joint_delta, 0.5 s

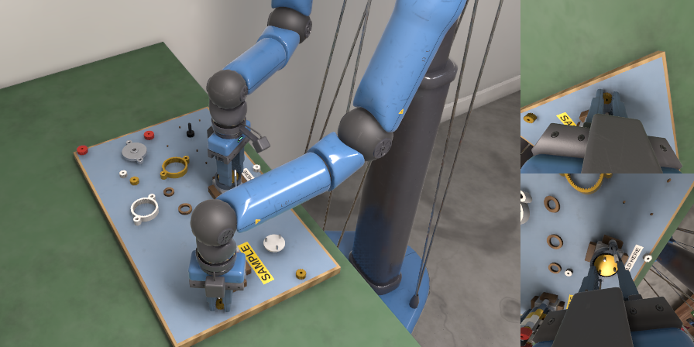R joints -37 1 101 0 -102 96, 370 0 82, 0 0 -100, -86 -51 0, 36. L joints 5 15 75 0 -91 51, 527 258 39, 0 0 -100, 84 -55 0, 17. Torso joints 832. Base. Camera 779 864 1004, -35 -63 -70, -87 49 0

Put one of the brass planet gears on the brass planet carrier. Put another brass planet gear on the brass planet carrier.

R528514585500401475499 L499498613500389501483 B500500500
